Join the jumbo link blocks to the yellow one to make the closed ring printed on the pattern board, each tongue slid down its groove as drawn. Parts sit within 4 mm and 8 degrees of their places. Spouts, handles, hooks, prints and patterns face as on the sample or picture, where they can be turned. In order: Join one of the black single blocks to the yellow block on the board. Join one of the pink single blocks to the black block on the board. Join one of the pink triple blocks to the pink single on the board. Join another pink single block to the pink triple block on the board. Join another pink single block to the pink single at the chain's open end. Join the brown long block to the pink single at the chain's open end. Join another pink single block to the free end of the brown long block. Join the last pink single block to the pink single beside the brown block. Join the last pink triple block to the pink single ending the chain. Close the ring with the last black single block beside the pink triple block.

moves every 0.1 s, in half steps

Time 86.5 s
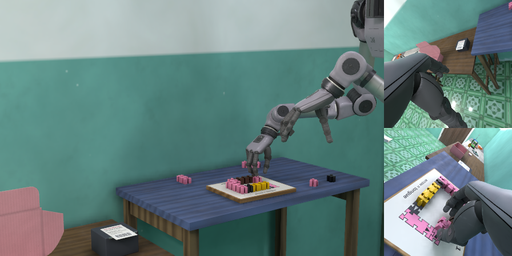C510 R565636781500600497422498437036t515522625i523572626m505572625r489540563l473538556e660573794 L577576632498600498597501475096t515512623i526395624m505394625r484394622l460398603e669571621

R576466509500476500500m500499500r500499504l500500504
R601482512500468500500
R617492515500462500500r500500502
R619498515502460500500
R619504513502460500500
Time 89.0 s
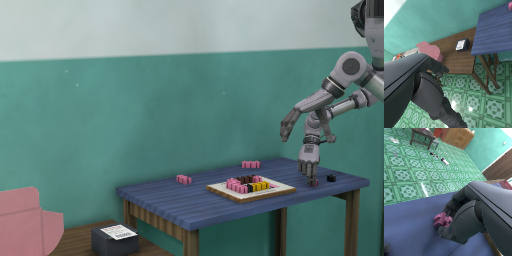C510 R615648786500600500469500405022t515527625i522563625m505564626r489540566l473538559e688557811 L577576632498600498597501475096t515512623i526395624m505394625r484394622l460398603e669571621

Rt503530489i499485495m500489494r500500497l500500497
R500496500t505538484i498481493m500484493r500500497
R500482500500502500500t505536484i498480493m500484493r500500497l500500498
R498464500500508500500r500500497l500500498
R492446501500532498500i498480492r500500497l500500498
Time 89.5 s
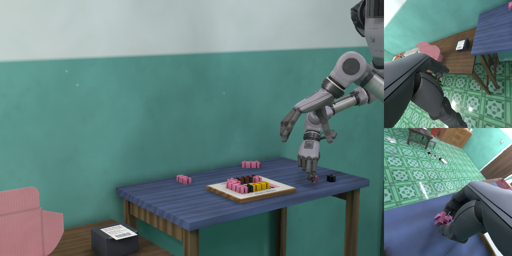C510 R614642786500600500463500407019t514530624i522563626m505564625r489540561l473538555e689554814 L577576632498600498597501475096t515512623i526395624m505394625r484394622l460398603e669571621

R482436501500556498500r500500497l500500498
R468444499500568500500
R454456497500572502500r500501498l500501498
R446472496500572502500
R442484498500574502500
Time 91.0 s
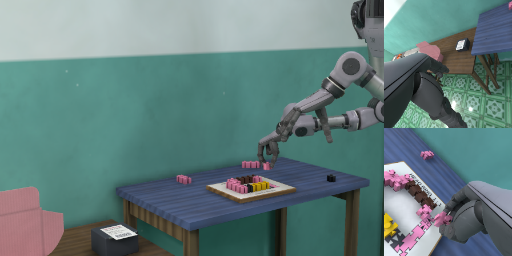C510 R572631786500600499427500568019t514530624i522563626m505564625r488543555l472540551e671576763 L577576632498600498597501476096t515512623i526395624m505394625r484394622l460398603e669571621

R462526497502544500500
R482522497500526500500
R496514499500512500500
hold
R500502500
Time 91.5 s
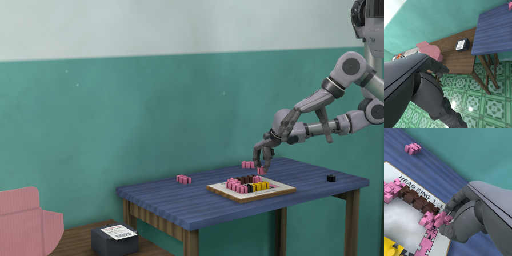C510 R567636786499600500445500584019t514530624i522563626m505564625r488543555l472541551e662577760 L577576632498600498597501475096t515512623i526395624m505394625r484394622l460398603e669571621

hold
R500500500500502498500
R500504498502506498500
R502508498506510501500
R502510498504508501500
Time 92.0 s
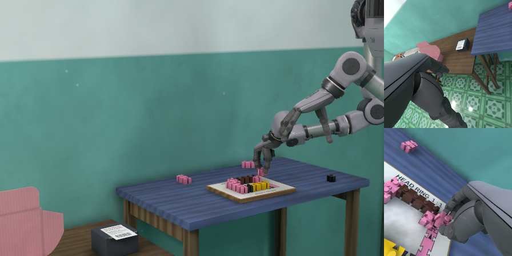C510 R567637786500600503449498586019t514530624i522563626m505564625r488543555l472541551e661577758 L577576632498600498597501475096t515512623i526395624m505394625r484394622l460398603e669571621

R500510498
R498510500
R500510500
R500508500502500498500
R500506500
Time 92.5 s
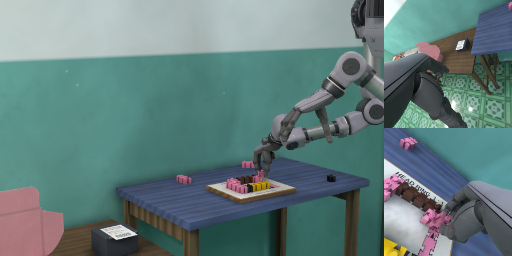C510 R567639786501600503450497587019t514530624i522563626m505564625r488543555l472540551e660577758 L577576632498600498597501475096t515512623i526395624m505394625r484394622l460398603e669571621

R500508498
R502512500t506534485m500483492
R502514500
R502516500498500500500
R502514500
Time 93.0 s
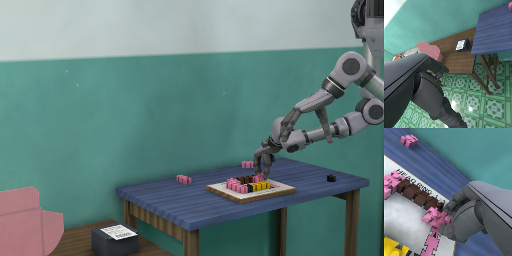C510 R567642785501600503450498587018t516530624i522563625m505564625r488543555l472541551e659577758 L577576632499600498597501476096t515512623i526395624m505394625r484394622l460398603e669571621

R500510500500500502500
R500510500
R502510500
R502506500
R500504500498500502500
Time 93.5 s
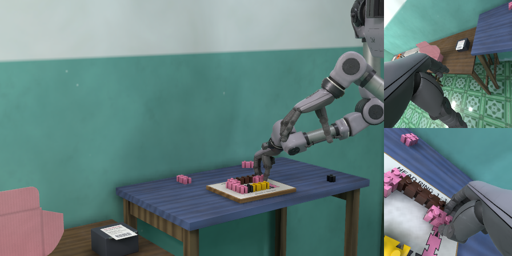C510 R567644785499600503450497587018t516530624i522563625m505564625r488543555l472541551e659577759 L577576632498600498597501475096t515512623i526395624m505394625r484394622l460398603e669571621

hold
R502502500500500500500
hold
Rt503529489i499484495m500487495
Rt501511497i500494498m500495498
Rt500499500i500501500m500501500
R502502500
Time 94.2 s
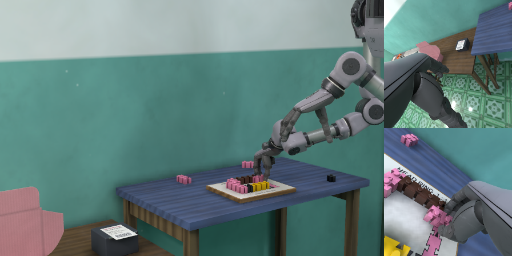C510 R567644786499600502450497587021t516528624i522563625m505564625r488543555l472541551e659577759 L577576632498600498597501475096t515512623i526395624m505394625r484394622l460398603e669571621

R502500500
Rt500500499i500501500m500501500
R502496502t500498500i500502500m500502500
R502478502t500494500i501507500m500507500r500499503l500499502
R500458500t500494500m500507500r500497506l500499504
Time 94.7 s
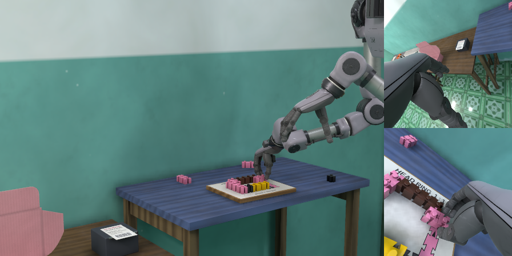C510 R567642786499600502450498587028t516525624i522567626m505568625r488543556l472540552e660577759 L577576632499600498597501475096t515512623i526395624m505394625r484394622l460398603e669571621

R498450500t500496500m500504500r500497506l500499504
R500456500t499499500r500498506l500499504
R502474500m500499500r500500505l500499504
R500492498t500501500l500499503
Rt500501500r500500502l500499502
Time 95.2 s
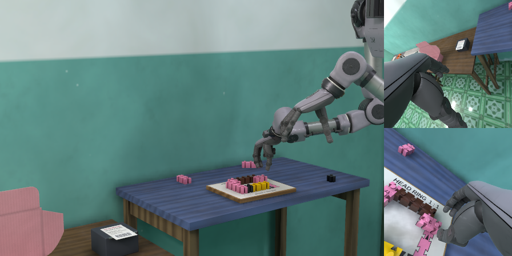C510 R567633786499600502450498587035t515521624i523572626m505572625r489540565l473538558e662577758 L577576632499600498597501475096t515512623i526395624m505394625r484394622l460398603e669571621

hold
hold
B493496500
B481488501
B467480501
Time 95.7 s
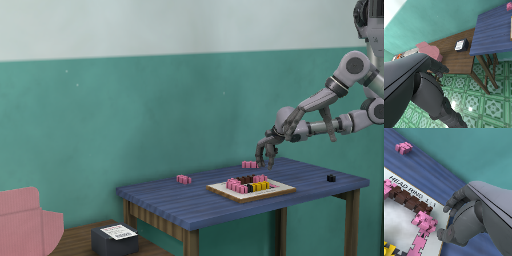C510 R571633789499600502450498587035t515522624i523572626m505572625r489540566l473538559e664577760 L582576635498600498597501476096t515512623i526395624m505394625r484394622l460398603e672571624

B459475501
B459475501
B466479502
B478486501
hold
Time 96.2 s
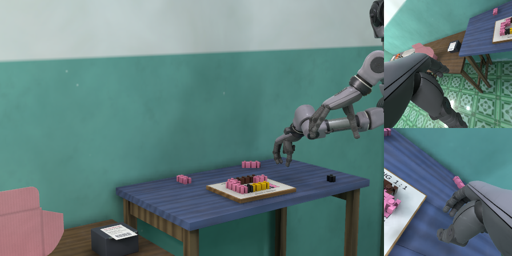C510 R589633801499600502450498586035t515522624i523572626m505572625r489540566l473538559e683577773 L599576647499600498597501476096t515512623i526395624m505394625r484394622l460398603e691571637

hold
hold
hold
hold
hold
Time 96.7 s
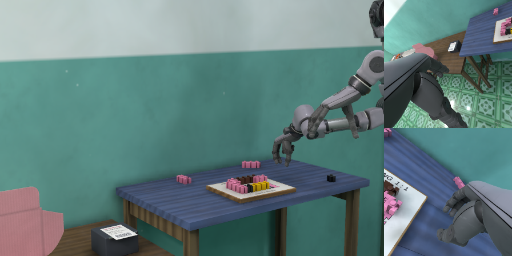C510 R588633801499600502450498586035t515522624i523572626m505572625r489540566l473538559e682577773 L599576647498600498597501476096t515512623i526395624m505394625r484394622l460398603e691571637

R494500515500502500500
R487500536500506500500
R476498567500514500500
R469498591498520500500
R463498606498526500500
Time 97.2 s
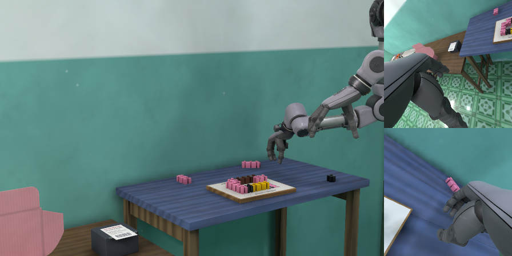C510 R583633817499600501460499592035t515522624i523572626m505572625r489540566l473538559e676578784 L599576647498600498597501476096t515512623i526395624m505394625r484394622l460398603e691571637

R460498613500528500500
R460498613500530500500
R462500610500530500500
R460502609500530498500
R461506606500528500500
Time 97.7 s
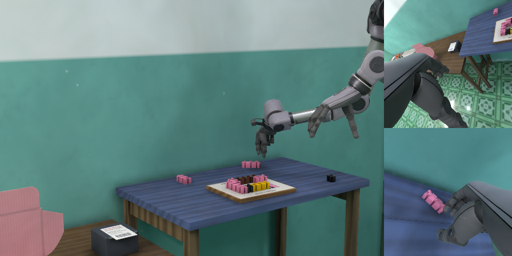C510 R572634848500600500487500599035t515522624i523572626m505572625r489540566l473538559e657572804 L599576647498600498597501476096t515512623i526395624m505394625r484394622l460398603e691571637

R466518594500524500500
R475532573500518500500
R486534542500512500500
R494528515500506500500
R500520502
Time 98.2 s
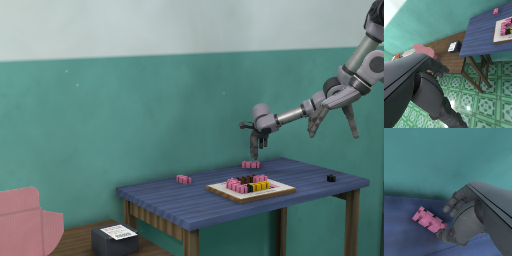C510 R568641862500600499501501600035t515522624i523572626m505572625r489540566l473538559e640565808 L599576647498600498597501476096t515512623i526395624m505394625r484394622l460398603e691571637

hold
hold
hold
hold
R500512500
R500524500
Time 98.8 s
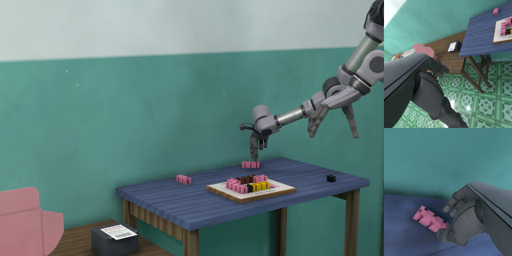C510 R568642862500600500500500600035t515522624i523572626m505572625r489540566l473538559e639565807 L599576647499600498597501476096t515512623i526395624m505394625r484394622l460398603e691571637

R498526498
R498524498t500501500i500498500m500499500
R500518500t500505500i499494500m500496500
R500510500
R500504500t500504500i499494500m500496500
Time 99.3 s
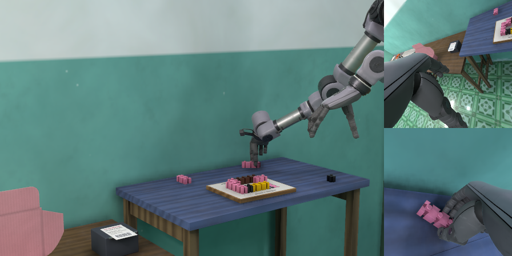C510 R568648861500600500500500600027t515526624i522567626m505568625r489540566l473538559e634563806 L599576647498600498597501476096t515512623i526395624m505394625r484394622l460398603e691571637

Rt500504500i499494500m500496500
Rt500504500i499494499m500496500
Rt500499500i500499499m500496500
Rm500496500
Rt501508498i500495499m500498499
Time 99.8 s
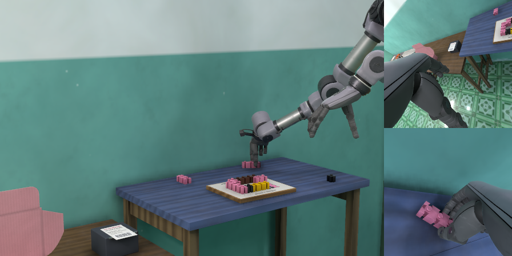C510 R568648861500600500500500600023t515525625i522564625m505563625r489540566l473538559e634563805 L599576647499600498597501476096t515512623i526395624m505394625r484394622l460398603e691571637

R500496502t502524493i499488497m500493497r500500498l500500498
R500480502t504535486i499483494m500488494r500500497
R500462498502494500500t504537484i498480492m500485492r500500497l500500497
R500442486500478500500m500484492r500500497
R502432470500462500500t505535485r500500497l500500498
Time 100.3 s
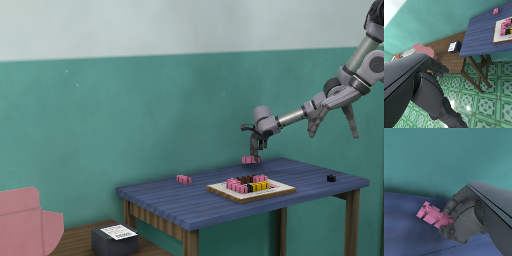C510 R568640860500600500493500600019t514529624i522563625m505563625r489540562l473538556e643566808 L599576647499600498597501476096t515512623i526395624m505394625r484394622l460398603e691571637

R504436446500446500500m500484493r500500497l500500498
R506456418498436500500r500500497l500500498
R504474400498428500500
R505492398500428500500r500501498l500501498
R504500400500428500500
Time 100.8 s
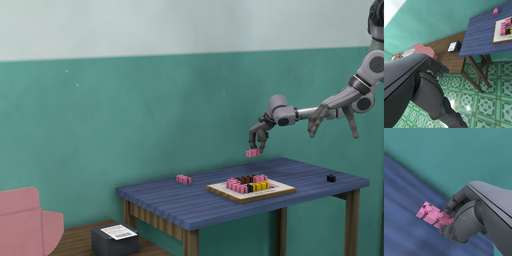C510 R568629841500600500444500583019t514529624i522562625m505563625r489540558l473538554e665573807 L599576647499600498597501476096t515512623i526395624m505394625r484394622l460398603e691571637

R504502402498428500500
R504502402498426500500t506535485r500501498l500501499
R504502404498426502500
R504500404498426502500
R504500402498428500500
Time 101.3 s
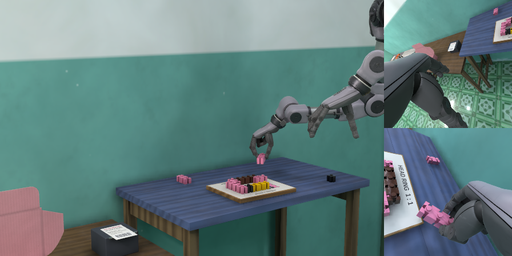C510 R570629812500600501403500522019t514529624i522563625m505563625r488542556l472539552e674575800 L599576647499600498597501476096t515512623i526395624m505394625r484394622l460398603e691571637

R503502397498426500500
R503504395498428500500
R503508391498430500500
R503518395498436500500
R501526421498450500500
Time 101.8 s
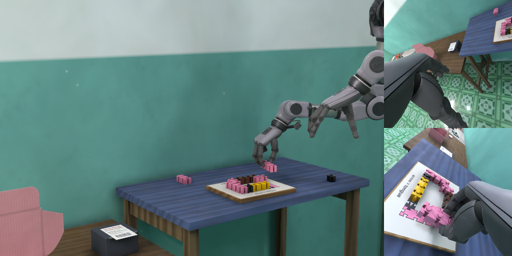C510 R570630787500600501407500463019t514529624i522563625m505563625r488542556l472539551e672577789 L599576647499600498597501476096t515512623i526395624m505394625r484394622l460398603e691571637

R500530458498470500500
R500522484498484500500
R501510494
hold
hold
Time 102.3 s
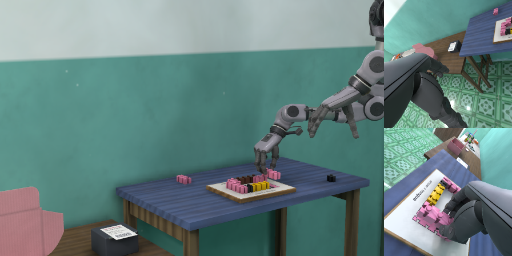C510 R571636778500600500417500445019t514529624i522563625m505563625r488542556l472539551e669577787 L599576647499600498597501476096t515512623i526395624m505394625r484394622l460398603e691571637

R500502500498502500500
R500504502494506497500
R501508504490508497500
R500510502492506499500
R500510500
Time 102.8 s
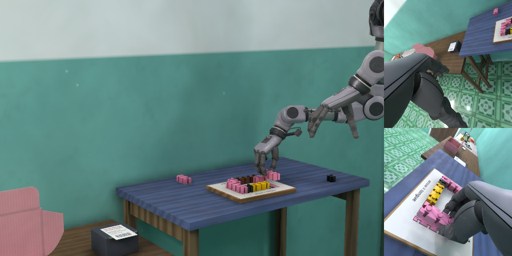C510 R571637779501600495414498449019t514529624i522563625m505563625r488542556l472539551e669577789 L599576647499600498597501476096t515512623i526395624m505394625r484394622l460398603e691571637

R500510498
R500508500t507535485i498479492r500501500l500501499
R500506500
R498506500500500498500
R500510500
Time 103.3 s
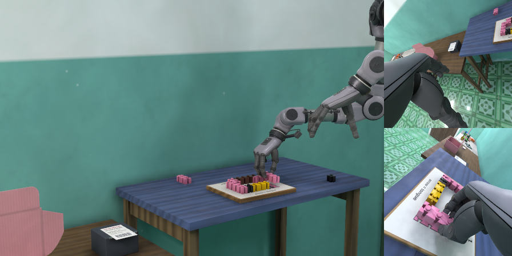C510 R570639778502600494414499449019t516529624i522562626m505562624r488543556l472540551e668577789 L599576647499600498597501476096t515512623i526395624m505394625r484394622l460398603e691571637

R500512500
R502514500
R502516500500500500500m500486494
R504518501
R504520501502500500500
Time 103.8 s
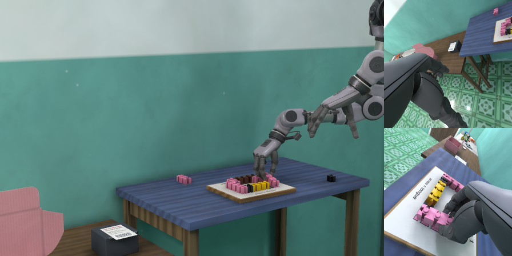C510 R570641778501600495414498449019t516529624i522562625m505562624r488543556l472540551e668577788 L599576647498600498597501476096t515512623i526395624m505394625r484394622l460398603e691571637

R502500500500500500500
Rt504536484i498481493
hold
hold
hold
hold
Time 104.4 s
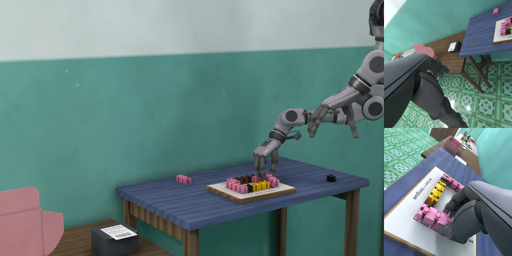C510 R570640778501600495414498448019t515529624i522562626m505562624r488543556l472540551e668577788 L599576647498600498597501476096t515512623i526395624m505394625r484394622l460398603e691571637

R502500500t503524492i499487496m500490496
Rt500506499i500497499m500497499
Rt500499500i500501500m500500499
R502500498m500501500
Rt500500499i500501500
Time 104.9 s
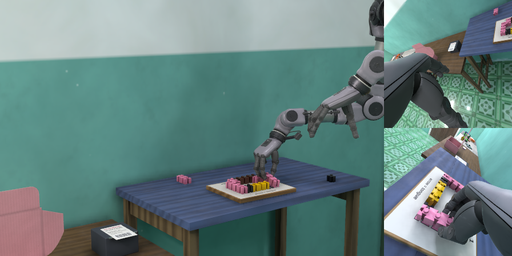C510 R570640778501600495414498449023t515526625i522564626m505564624r488543556l472540551e668577788 L599576647499600498597501476096t515512623i526395624m505394625r484394622l460398603e691571637

R500496498i500501500m500501500
R500484498t500497500i500504500m500503500
R500474500502500500500t500494500i501508499m500508500r500499504l500499503
R496466501502500502500t500495500r500499505l501498505
R486464502503502505500t500498500i500504500m500504501r500499505l501498506
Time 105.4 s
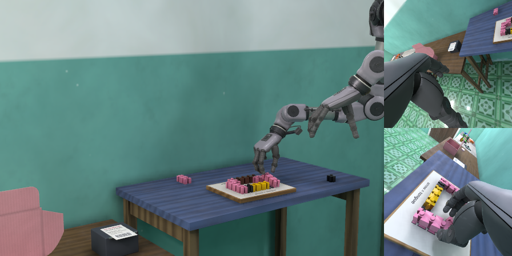C510 R570634778500600496414498449036t515521624i523572625m505572625r488542560l473539554e669577788 L599576647499600498597501476096t515512623i526395624m505394625r484394622l460398603e691571637

R473476502503502507500r500499505l500499505
R463488503503500507500t500501500r500499505l500499504
R467500503503500507500i500499500m500499500r500499504
R477506503
R492508501
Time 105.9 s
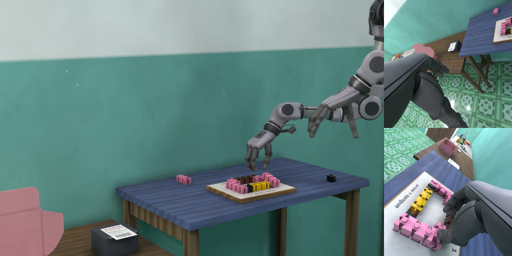C510 R562633779495600498414495449035t515522624i523572626m505571625r489540566l473537559e664577787 L599576647499600498597501476096t515512623i526395624m505394625r484394622l460398603e691571637

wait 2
R500500500
hold
R497508504
R497516506
R497516506
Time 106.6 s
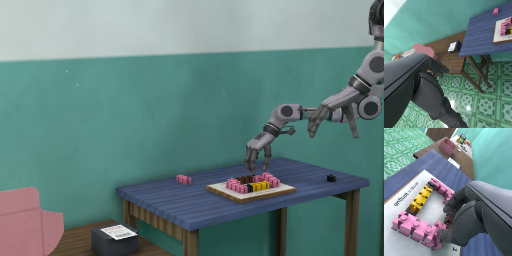C510 R562635780495600498414495449035t515522624i523571626m505571625r489540566l473537559e663576788 L599576647498600498597501476096t515512623i526395624m505394625r484394622l460398603e691571637

R499514504
R500514502
R500514502
R498512502
R500514502
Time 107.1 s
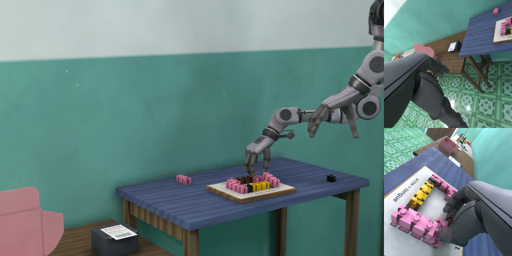C510 R562638781495600498414495449035t515522624i523571626m505571625r489540566l473537559e662576788 L599576647498600498597501476096t515512623i526395624m505394625r484394622l460398603e691571637

R502518502
R504522501
Rt499501501
hold
hold
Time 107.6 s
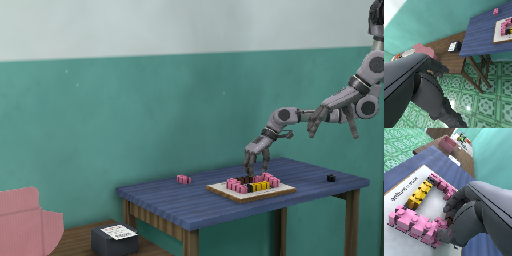C510 R561638781496600499414496450035t516521624i523571626m505571625r489540566l473537559e661576788 L599576647498600498597501476096t515512623i526395624m505394625r484394622l460398603e691571637

R508506499t498501501
R508488499t497501501
R504474499
R498468500t500500499
R500480500t501500499
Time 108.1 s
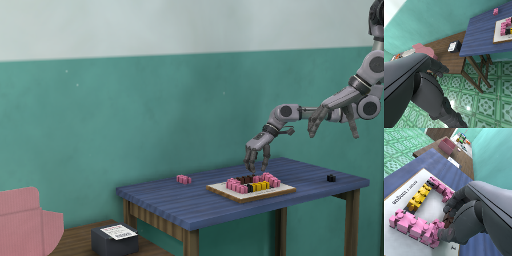C510 R562634781495600498414495449034t514523625i523571626m505571625r489540566l473537559e663576789 L599576647498600498597501476096t515512623i526395624m505394625r484394622l460398603e691571637

hold
hold
hold
hold
B502506497
B507516491
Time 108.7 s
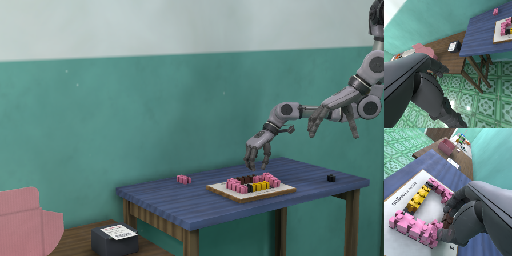C510 R562633781495600498414495450034t515522624i523571626m505571625r489540566l473537559e663576788 L598576647499600498597501476096t515512623i526395624m505394625r484394622l460398603e690571636

B512527485
B516537480
R498500498 B520546475
B523553470
B525556468
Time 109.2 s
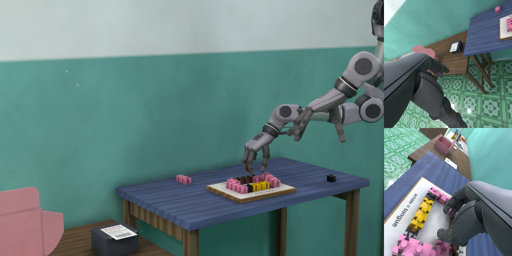C510 R559633769495600498410495457034t515522624i523571626m505571625r489540566l473537559e661576769 L584576632498600498595501468096t515512623i526395624m505394625r484394622l460398603e675571615

B526558468
B526559467
B525557468
B523551471
B520544475
